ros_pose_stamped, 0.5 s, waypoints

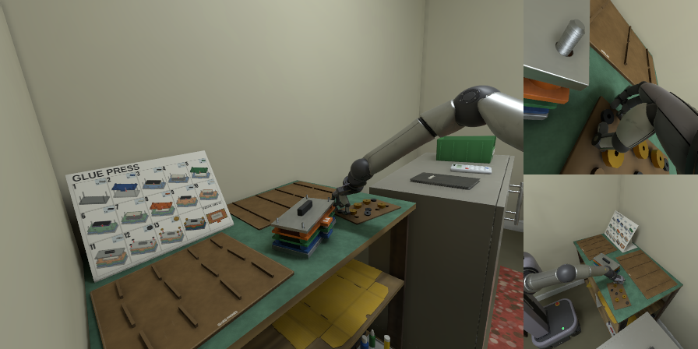R 617 -262 4, 0 0 -100, 94 -34 0, 17, tips 14 19 91, 14 60 91, 5 37 63, -8 34 55. Base. Camera 155 427 366, 77 -59 -24, -62 -78 -10
pose: {position: {x: 0.6171, y: -0.2623, z: 0.0040}, orientation: {x: 0.819, y: 0.574, z: -0.001, w: 0.001}}
gripper: {position: 0.0168}
thumb: {thumb_x: 0.0140, thumb_y: 0.0189, thumb_z: 0.0906}
index: {index_x: 0.0141, index_y: 0.0601, index_z: 0.0914}
middle: {middle_x: 0.0049, middle_y: 0.0366, middle_z: 0.0626}
ring: {ring_x: -0.0084, ring_y: 0.0342, ring_z: 0.0554}
base: {forward: 0.0000, left: 0.0000, turn_left: 0.000}

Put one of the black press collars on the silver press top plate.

pose: {position: {x: 0.6171, y: -0.2622, z: 0.0036}, orientation: {x: 0.819, y: 0.574, z: -0.001, w: 0.001}}
gripper: {position: 0.0075}
thumb: {thumb_x: 0.0140, thumb_y: 0.0233, thumb_z: 0.0906}
index: {index_x: 0.0144, index_y: 0.0509, index_z: 0.0915}
middle: {middle_x: 0.0049, middle_y: 0.0366, middle_z: 0.0628}
ring: {ring_x: -0.0084, ring_y: 0.0345, ring_z: 0.0557}
base: {forward: 0.0001, left: 0.0000, turn_left: 0.000}
